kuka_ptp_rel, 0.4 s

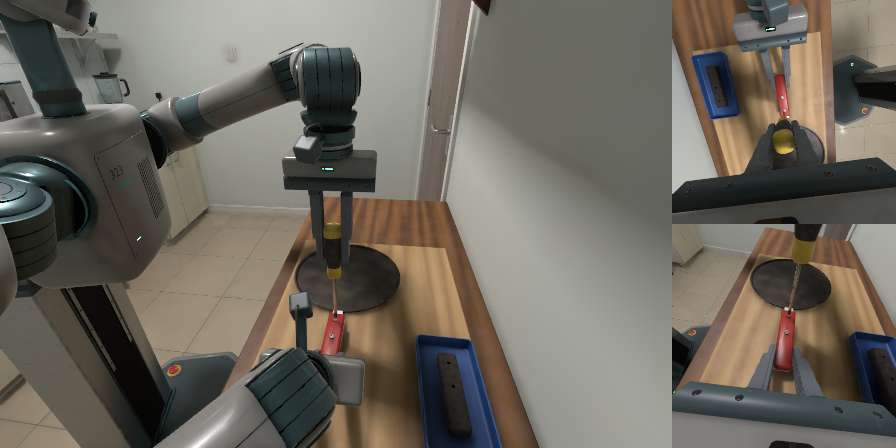R joints 70 81 -83 125 -70 45 -45, 473 -276 50, 19 68 -71, 96 -27 0, 30. L joints 110 -9 -90 82 110 -90 -14, 496 -197 213, 0 0 -100, -97 25 0, 29. Torso joints 605. Base. Camera 455 -623 505, 9 87 -49, 99 -12 -2

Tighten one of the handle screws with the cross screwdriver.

R: PTP_REL {A1 -0.09, A2 -0.03, A3 -0.06, A4 -0.03, A5 -0.06, A6 -0.10, A7 -0.06}
R: GRIP(19.3)
L: PTP_REL {A1 4.01, A2 -0.30, A3 -5.32, A4 -0.31, A5 5.04, A6 4.56, A7 45.80}
L: GRIP(0.1)
SET_torso({t1 1.0})
